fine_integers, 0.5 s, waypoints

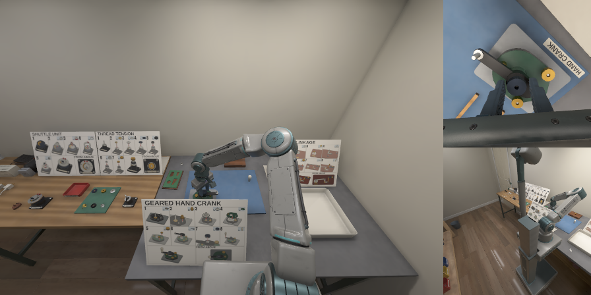R 494 257 91, 1 0 -100, -74 67 -1, 35. Base. Camera 10 152 788, 78 1 -62, 2 -100 0
49428,25713,9090,-12665,28699,-101,3489,0,0,0

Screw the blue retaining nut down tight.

49397,25698,9111,-11030,29368,-92,0,-8,1,0
